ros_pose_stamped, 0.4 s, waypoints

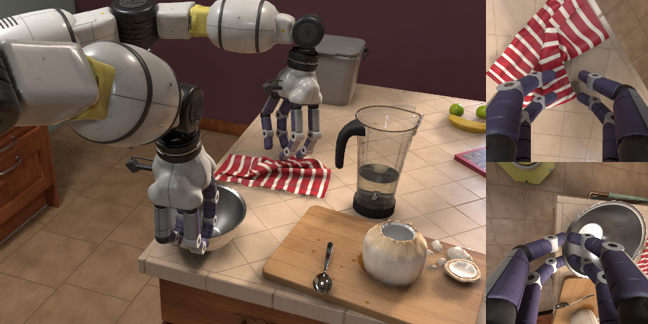R 642 25 78, 5 20 -98, 26 94 21, 0, tips 30 -10 231, 29 13 232, -29 16 233, -29 -7 230. L 880 510 44, -14 -9 -99, -50 86 -1, 50, tips 30 37 235, 29 -38 234, -29 -38 234, -29 38 234. Camera 722 -990 816, 2 88 -48, 100 -1 2
right_pose: {position: {x: 0.6418, y: 0.0254, z: 0.0776}, orientation: {x: 0.132, y: 0.986, z: 0.104, w: 0.014}}
right_gripper: {position: 0.0000}
right_thumb: {thumb_x: 0.0297, thumb_y: -0.0104, thumb_z: 0.2313}
right_index: {index_x: 0.0295, index_y: 0.0134, index_z: 0.2322}
right_middle: {middle_x: -0.0295, middle_y: 0.0156, middle_z: 0.2332}
right_ring: {ring_x: -0.0295, ring_y: -0.0073, ring_z: 0.2302}
left_pose: {position: {x: 0.8802, y: 0.5102, z: 0.0442}, orientation: {x: 0.260, y: -0.962, z: 0.026, w: 0.080}}
left_gripper: {position: 0.0498}
left_thumb: {thumb_x: 0.0296, thumb_y: 0.0374, thumb_z: 0.2345}
left_index: {index_x: 0.0295, index_y: -0.0380, index_z: 0.2343}
left_middle: {middle_x: -0.0295, middle_y: -0.0377, middle_z: 0.2345}
left_ring: {ring_x: -0.0295, ring_y: 0.0384, ring_z: 0.2340}

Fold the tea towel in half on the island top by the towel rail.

right_pose: {position: {x: 0.6421, y: 0.0256, z: 0.0767}, orientation: {x: 0.132, y: 0.986, z: 0.104, w: 0.014}}
right_thumb: {thumb_x: 0.0280, thumb_y: 0.0090, thumb_z: 0.2220}
right_index: {index_x: 0.0315, index_y: -0.0224, index_z: 0.2123}
right_middle: {middle_x: -0.0275, middle_y: -0.0244, middle_z: 0.2102}
right_ring: {ring_x: -0.0275, ring_y: 0.0202, ring_z: 0.2171}
left_pose: {position: {x: 0.8800, y: 0.5114, z: 0.0421}, orientation: {x: 0.260, y: -0.962, z: 0.026, w: 0.081}}
left_thumb: {thumb_x: 0.0296, thumb_y: 0.0373, thumb_z: 0.2346}
left_index: {index_x: 0.0295, index_y: -0.0382, index_z: 0.2342}
left_middle: {middle_x: -0.0295, middle_y: -0.0374, middle_z: 0.2345}
left_ring: {ring_x: -0.0295, ring_y: 0.0378, ring_z: 0.2338}
